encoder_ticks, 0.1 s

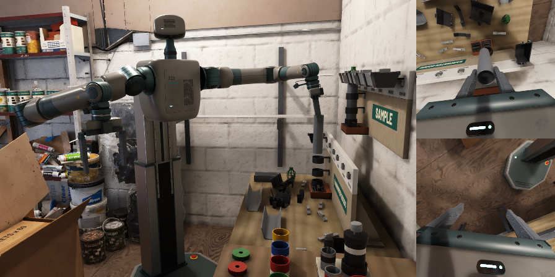R joints -30 73 36 132 82 -103 32, 338 -510 343, 0 0 -100, 0 100 0, 128. L joints 96 82 -92 104 -98 87 -124, 526 594 405, 16 11 -98, -57 82 0, 49. Torso joints 859. Base. Camera 1427 -992 640, -73 65 -18, 67 74 -3
1708,2877,2458,3548,2983,871,2407,128,3137,2986,996,3233,937,3034,642,49,859,0,0,2048

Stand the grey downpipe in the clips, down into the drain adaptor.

1708,2878,2457,3547,2982,872,2406,128,3124,3002,995,3221,927,3017,621,44,859,0,0,2048
